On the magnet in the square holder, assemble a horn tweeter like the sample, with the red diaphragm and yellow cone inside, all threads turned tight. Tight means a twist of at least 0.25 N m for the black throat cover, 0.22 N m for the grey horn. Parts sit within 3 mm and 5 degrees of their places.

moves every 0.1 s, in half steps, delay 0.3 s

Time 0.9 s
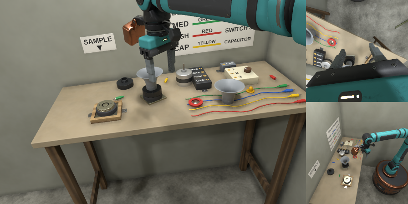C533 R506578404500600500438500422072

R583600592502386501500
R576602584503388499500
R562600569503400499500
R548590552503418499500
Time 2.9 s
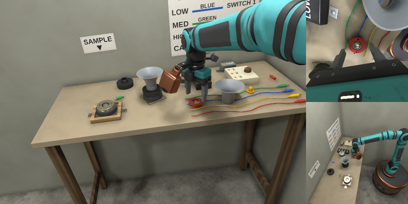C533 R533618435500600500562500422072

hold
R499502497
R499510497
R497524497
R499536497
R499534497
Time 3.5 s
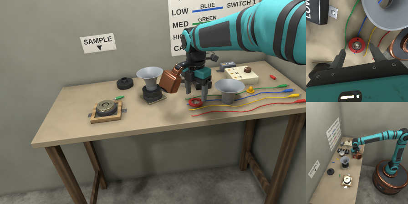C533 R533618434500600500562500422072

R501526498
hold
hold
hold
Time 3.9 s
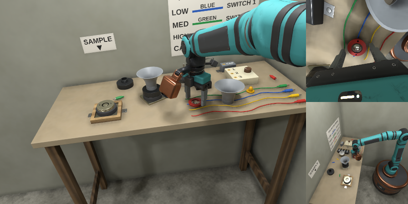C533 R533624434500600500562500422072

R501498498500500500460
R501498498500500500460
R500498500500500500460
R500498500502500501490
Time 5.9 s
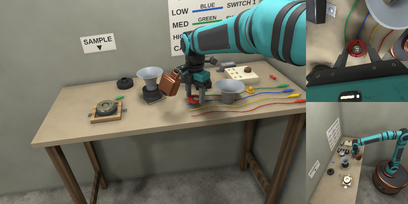C533 R532619434500600500562500421057

R344398495500512500500
R336420493499514502500
R334452492499514502500
R334478492499516502500
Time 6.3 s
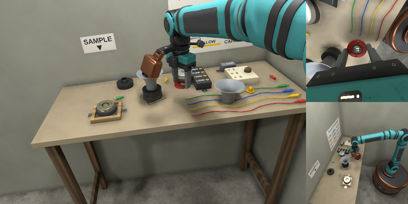C533 R517600434500600500557500418057

R334508494499514502500
R334530494501514503500
R338556493501512503500
R344574493501510503500
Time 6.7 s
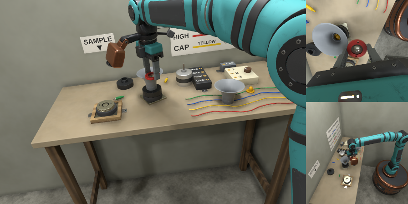C533 R489589433501600500550500413057

R361584495499508502500
R382582495499506502500
R411568496
R436550496
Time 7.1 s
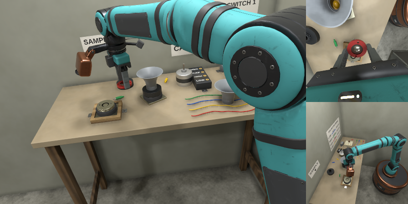C533 R461597433500600500543500410057

R461530498
R481516500500502500500
R494506500500502500500
hold
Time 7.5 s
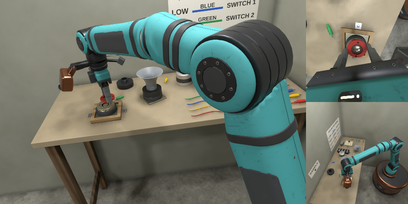C533 R444609432500600500541500409057

hold
hold
R501498498500500500460
R503498499500500500460
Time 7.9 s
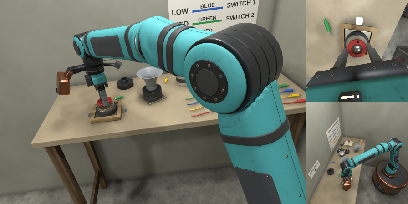C533 R441611433500600500540500408057

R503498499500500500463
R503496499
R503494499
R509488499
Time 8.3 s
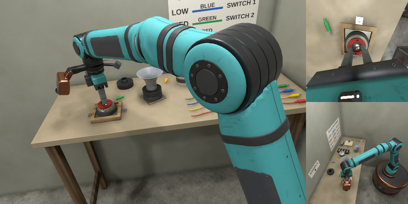C533 R441612433500600500540500408005

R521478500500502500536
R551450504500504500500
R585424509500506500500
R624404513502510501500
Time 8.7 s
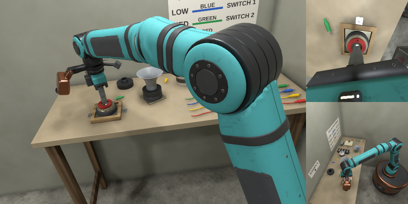C533 R441611433500600500540500408000

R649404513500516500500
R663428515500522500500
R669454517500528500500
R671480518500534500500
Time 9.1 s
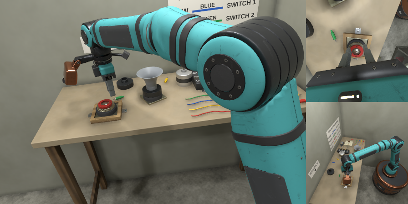C533 R456599434500600500536500407036

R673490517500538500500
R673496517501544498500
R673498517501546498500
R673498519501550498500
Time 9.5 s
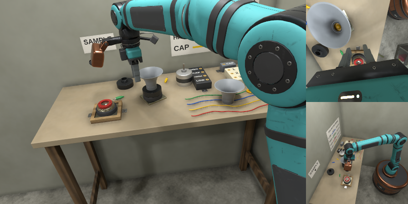C533 R480592437499600500523500403036

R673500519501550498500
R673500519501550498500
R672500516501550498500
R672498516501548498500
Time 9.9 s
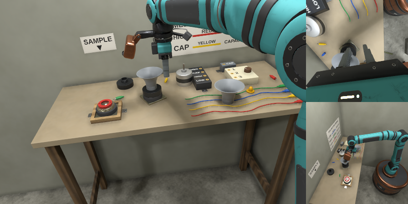C533 R509591439499600500497500400036

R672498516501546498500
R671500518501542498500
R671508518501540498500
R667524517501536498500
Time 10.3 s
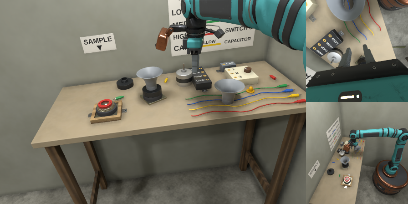C533 R538591442499600500468500405036

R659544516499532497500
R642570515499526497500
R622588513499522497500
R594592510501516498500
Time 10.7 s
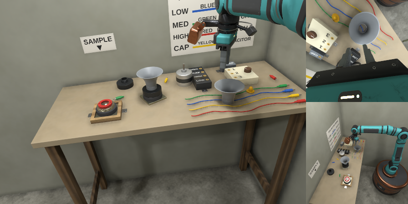C533 R567592445499600500447500415036

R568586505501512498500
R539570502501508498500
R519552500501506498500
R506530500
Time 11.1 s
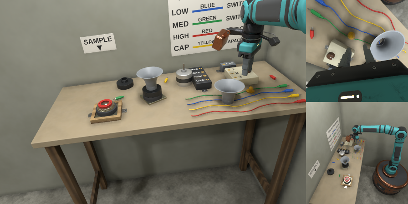C533 R590607448499600500435499424036

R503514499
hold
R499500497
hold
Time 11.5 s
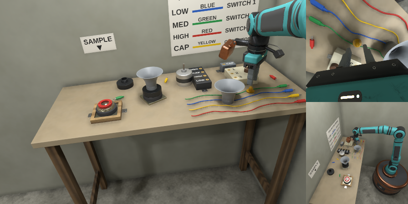C533 R594616448500600500432499426036

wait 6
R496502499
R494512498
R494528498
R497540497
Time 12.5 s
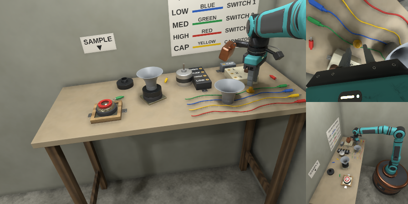C533 R594617448500600500432500426036

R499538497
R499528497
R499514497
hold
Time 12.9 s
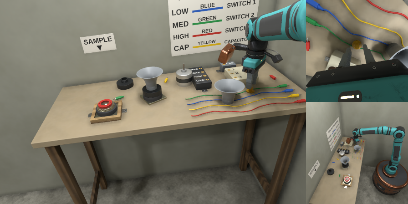C533 R593621448500600500432500426036

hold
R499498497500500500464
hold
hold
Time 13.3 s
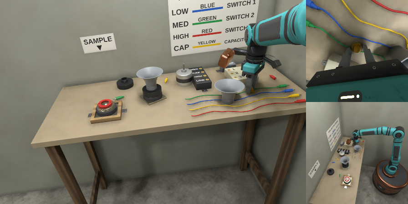C533 R593625448500600500432500426036

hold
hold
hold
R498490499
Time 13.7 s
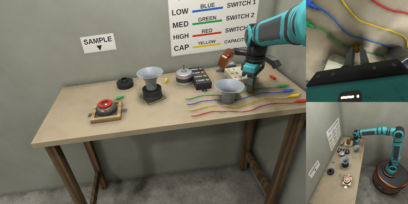C533 R593625448500600500432499426016

R496480499
R492452498500496500500
R482424496500492500500
R454396493502486501500
R422382489500480500500
R381374484500472500500
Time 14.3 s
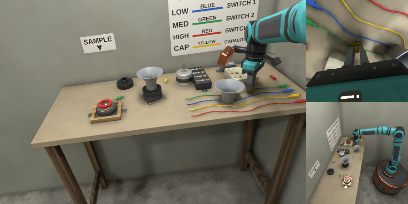C533 R593621448500600499433499426016

R354376482500464500500
R338396481500456500500
R332420479500452500500
R328450478499448502500
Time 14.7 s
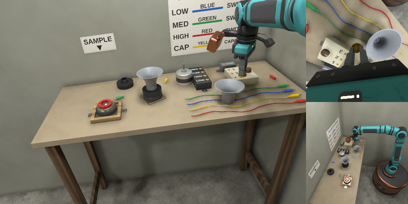C533 R579602447500600500443500418016

R328474480499444502500
R328492480499442502500
R330498480499442502500
R330500480499444502500
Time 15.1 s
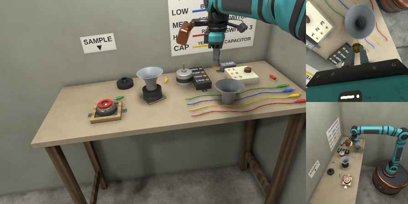C533 R551589444501600500468501405016

R330500480499444502500
R328500480499444502500
R328500480499444502500
R330500480499446502500
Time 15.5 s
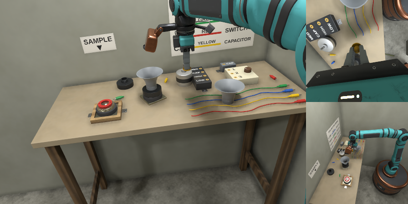C533 R522588441501600500501500400016

R330502478499450502500
R330514480499454502500
R332528481499458502500
R334554481499464502500
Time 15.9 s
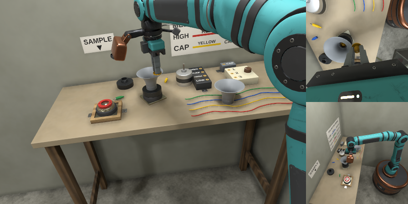C533 R493588438501600500533500406016

R342574482499470502500
R356586483499476502500
R377586485499482502500
R405570488499486502500
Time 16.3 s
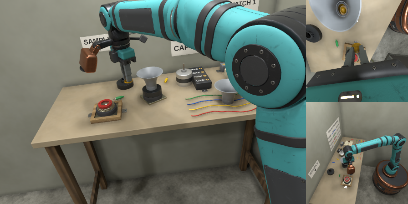C533 R465593435501600500554500416016

R433554493
R459534495499494502500
R480518498
hold
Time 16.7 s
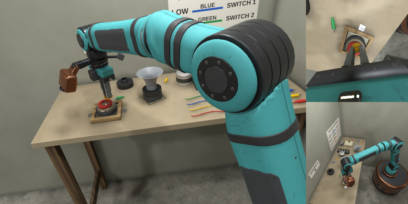C533 R444607433500600500563500422016

hold
hold
hold
hold
